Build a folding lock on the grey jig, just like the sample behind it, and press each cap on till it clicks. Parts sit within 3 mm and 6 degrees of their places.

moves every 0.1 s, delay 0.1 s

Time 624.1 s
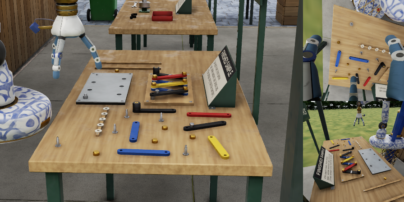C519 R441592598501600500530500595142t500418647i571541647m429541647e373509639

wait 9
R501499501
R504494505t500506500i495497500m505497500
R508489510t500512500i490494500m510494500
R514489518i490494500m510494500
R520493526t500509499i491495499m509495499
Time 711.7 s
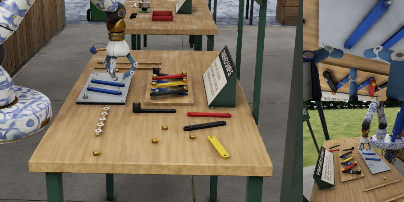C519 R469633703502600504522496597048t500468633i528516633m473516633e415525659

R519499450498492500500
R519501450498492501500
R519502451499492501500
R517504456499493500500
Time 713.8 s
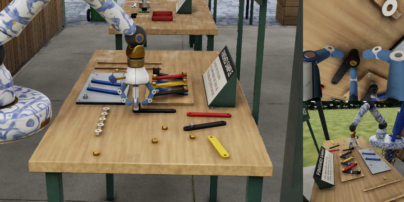C519 R486648666502600500502500600045t500469633i526515632m474515632e427533643

hold
hold
Rt500504500i496498500m504497500
hold
Rt500503500
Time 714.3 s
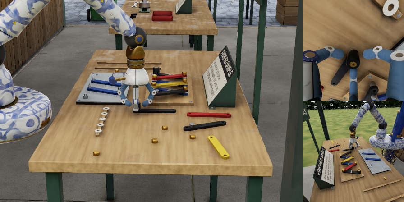C519 R486648666502600500502500600043t500471633i526515632m475514632e427533643

Rt500505500i496498500m504498500
Rt500505500i496498500m504498500
Ri496498500m504498500
Rt500503500i496497500m504498500
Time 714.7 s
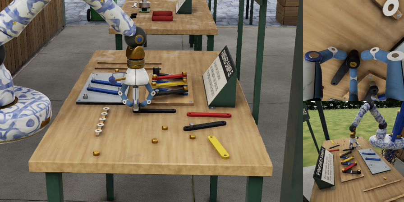C519 R486648666502600500502500600031t500477633i520512632m480511632e427533643

Rt500503500i496497500m504498500
Rt500503500m504498500
Rt500501500i496498500m500500501
Rt500502498i496497497m505497497
Rt500510493i486492490m514492489
Rt500516488i479488482m522487481
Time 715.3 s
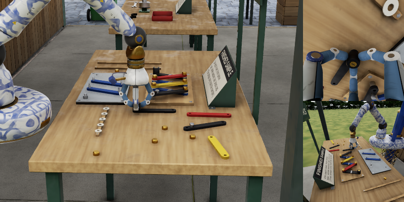C519 R486648666502600500502500600024t500479633i517510632m483510633e427533643

Rt500513492i483491488m517490487
Rt500512493i484491488
hold
hold
hold
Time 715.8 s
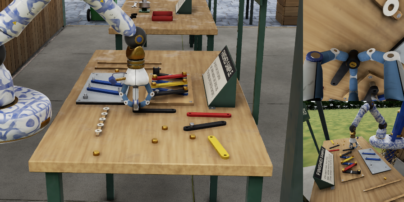C519 R486648666502600500502500600022t500480632i516509631m484509632e427533643

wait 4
R500490500
R499481501
R497474507500501500500
R494470516500502500500
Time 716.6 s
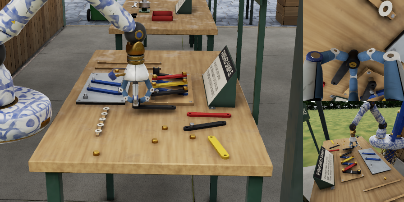C519 R485642667501600500502500600022t500480632i516509631m484509632e424530643

R489472530500503500500t500514491i482490486m519489485
R484477541500504500500t500516489i479489483m521488482
R481482546500505500500t500517488i478487481m523487480
R480486548501506500500
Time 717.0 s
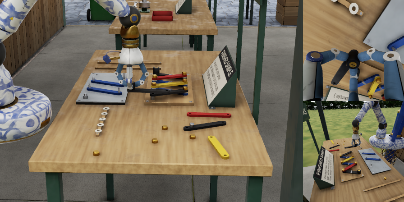C519 R480632680502600500507500600022t500480632i516509631m484509632e419526648

R480489550501506500500
R481491550500506500500m522486480
R480492550500506500500
R480493550500506500500
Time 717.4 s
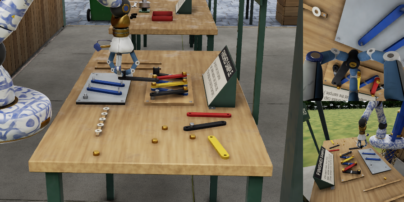C519 R469627704501600500518499598022t500480632i516509631m484509632e414524659

R480495550501506500500
R480496550501506500500
R480497550501506500500
R480498550500506500500
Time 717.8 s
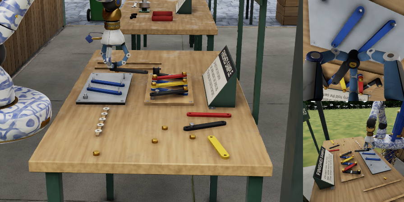C519 R460626723501600501525499597022t500480632i516509631m484509632e413526666

R480500550500506500500
R480501550501506500500
R480502550501505500500
R481504548501505500500
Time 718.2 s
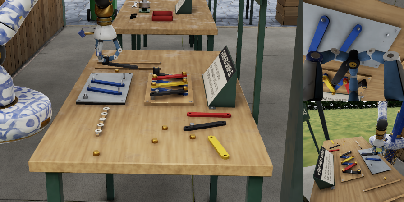C519 R449626747500600501535499594022t500480632i516509631m484509632e411533682

R482506543500504500500
R485507538500504499500
R488509530501503499500
R491511522501502500500
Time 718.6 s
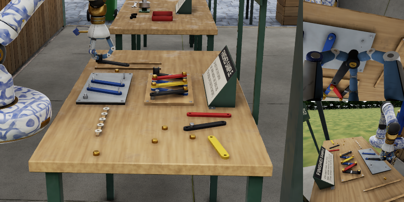C519 R443629762500600500540500592022t500480632i516509631m484509632e410539691

R494510513
R497509507
R499505503501501499500
hold
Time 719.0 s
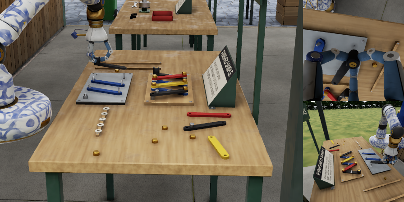C519 R440634768500600501542499591022t500480632i516509631m484509632e410544697

hold
hold
hold
R500502500499500498500
R500506500498500497500
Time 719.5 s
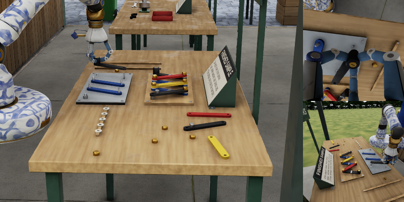C519 R440634768500600502542498591022t500480632i516509631m484509632e410544696

R500507500
R501506500
R500505499
R500504500
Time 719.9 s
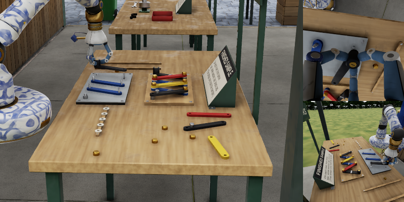C519 R441637768503600500542499591022t500480632i516509631m484509632e409545698

R500504500
R500506500
R500507499t500517489i477488481m522485479
R500507499
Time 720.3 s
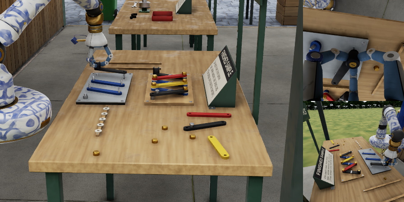C519 R440640768503600500542499591022t500480632i516509631m484509632e410547699

R500507499
R499508500
R499508500
R500507500
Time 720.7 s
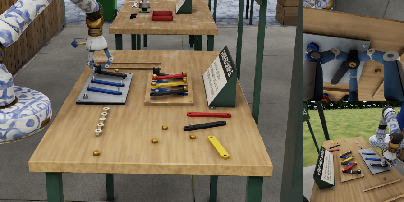C519 R440643768503600500542499591022t500480632i516509631m484509632e410548699

R500503499
hold
hold
R500499500
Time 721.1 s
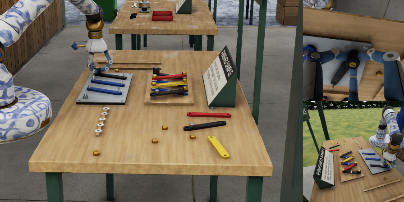C519 R440645768503600500542499591022t500480632i516509631m484509632e410549700

Rt500513492i482490487m518488485
Rt500505498i493496497m507496496
Rt500499500i500500501m500500501
Ri501501500m499501500
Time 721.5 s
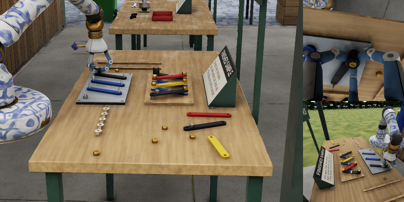C519 R440645768503600500542499591023t500480632i516509632m484509632e410549700

Rt500498499i502501499m498501499
Rt500498499i502501499m498501499
Rt500494500i505503500m495503500
Rt500492500i507504500m493504500
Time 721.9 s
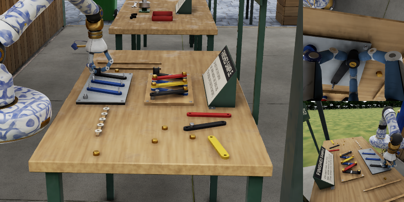C519 R440645768503600500542499591028t500477632i518510632m481510632e410549700

R500500500t500494501i506504501
hold
hold
hold
R500491500t500501500i501500500
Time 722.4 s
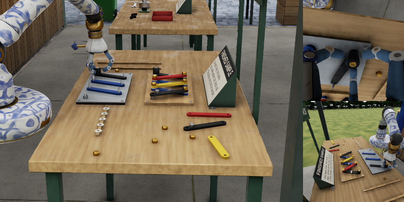C519 R441645768503600500542499591043t500470633i525514632m475514632e410549700

R500481499
R500473495499501500500
R501471489499503500500
R504474475500505500500
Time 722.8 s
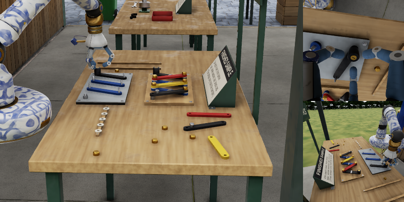C519 R441636767503600499543499590043t500471633i526514633m475514632e409543696

R506480460500506501500
R507485452500507501500
R507490450500508501500
R507493449500509500500
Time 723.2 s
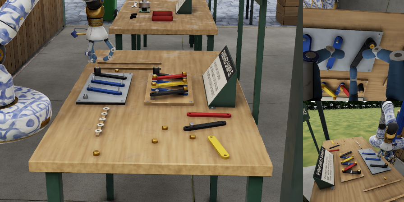C519 R444628750503600500552499586043t500471633i526514633m475514632e407531683

R508495448500509500500
R508497448500509501500
R507498448500510501500
R507499448499510501500
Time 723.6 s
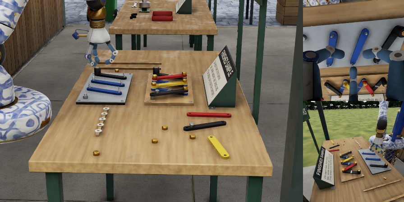C519 R448627727502600501563498578043t500471633i526514633m475514632e404522670

R507500449499510501500
R507502449499510501500
R507503449500509500500
R507505449500509500500
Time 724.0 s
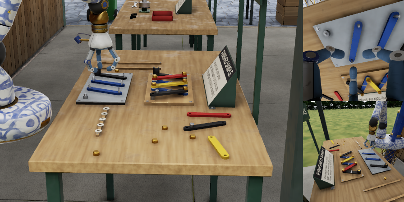C519 R451627708502600500573498569043t500471633i526514633m475514632e402518662

R507506449500509501500
R508508451500509501500
R507510453499508500500
R506512458499507500500
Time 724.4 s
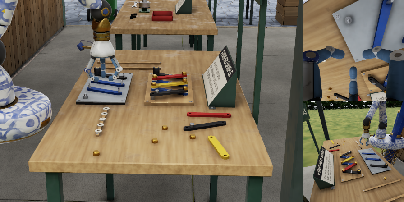C519 R456631684501600501582498557043t500471633i526514633m475514632e401516653

R505514464500506500500
R504515472500505500500
R502515480499503500500e509504500
R501514488499502500500e508504503
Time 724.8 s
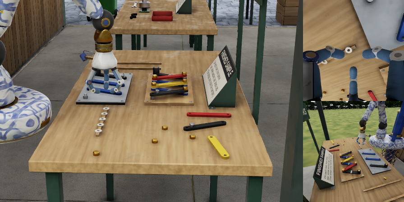C519 R459637669501600501587499550043t500471633i526514633m475514632e404517650

R501511494
R500506498500501500500
R500502500
hold
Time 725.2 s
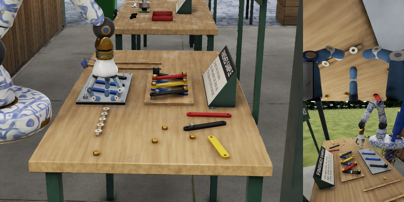C519 R459641667501600500587499548043t500471633i526514633m475514632e406518651

hold
R500506500t500503500i498499500m502499500
R500513500t500503499i497499499m503499499
R500517500t500509496i489494494m511494495
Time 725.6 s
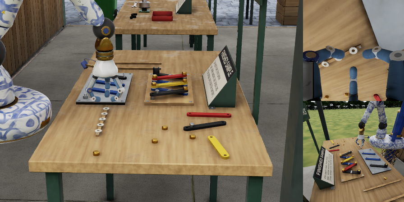C519 R459643667501600500587499548041t500472633i525514632m475514632e408520651

R499516500t500500499i499500500m501500500
R499513500t500506497i491495496m508495496
R500509500t500498502i503502503m497502503
R500505500t500502500i496497499m505497499
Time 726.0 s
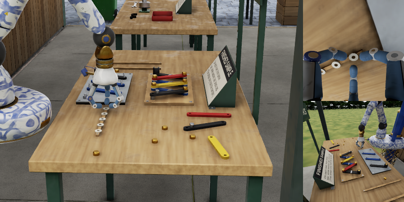C519 R459649667501600500587499548028t500477630i518511630m482511630e412522652

Rt500497503i504502503m496502503
hold
hold
Rt500504500i498499501m502499501
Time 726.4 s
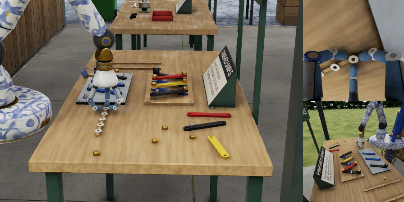C519 R459650667501600500587499548032t500475633i520512632m480512632e413522652

Rt500506500i496498501
Rt500506500i496498500m504498500
Rt500504500i496498500m504498500
Rt500503500i495497500m504498500
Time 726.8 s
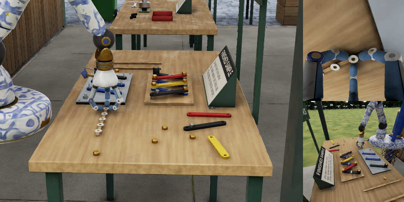C519 R459650667501600500587499548024t500481633i517510633m482510632e412522652

Rt500503500m504498500
Rt500504500i496497500m504497500
Rt500504500i496497500m504497500
Rt500500499i498499499m501499499
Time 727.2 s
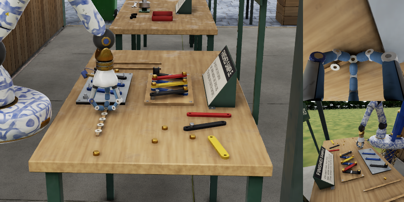C519 R459650667501600500587499548016t500484633i514508633m486508633e412522652

R500501500t500502498i496498497m504498497
Rt500502497i495498496m505498496
hold
hold
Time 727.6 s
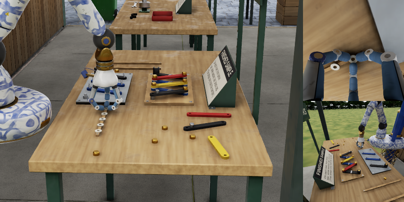C519 R459650667501600500587499548016t500484632i513507633m486508632e412522652

hold
Ri495499497
hold
hold
R500493500
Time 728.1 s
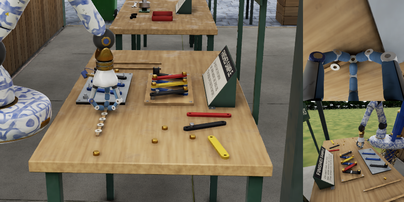C519 R459650667501600500587499548016t500484632i513507632m486508632e412522652

R501485502
R503480510
R506479520
R509482531
